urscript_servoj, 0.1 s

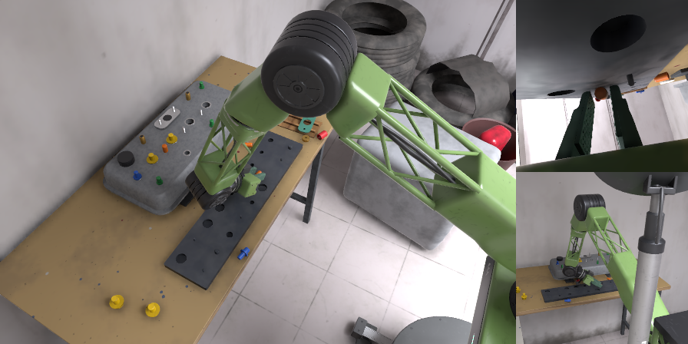R joints -9 54 104 -60 64 -23, 818 -76 22, -14 -81 -57, 99 -17 0, 23. Torso joints 623. Camera 459 569 933, 31 -55 -77, -87 -49 0
servoj([-0.1492, 0.9458, 1.8139, -1.0432, 1.1237, -0.4082])
rq_move(199)
set_torso([0.623])

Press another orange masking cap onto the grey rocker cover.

servoj([-0.1493, 0.9445, 1.8139, -1.0426, 1.1243, -0.4094])
rq_move(255)
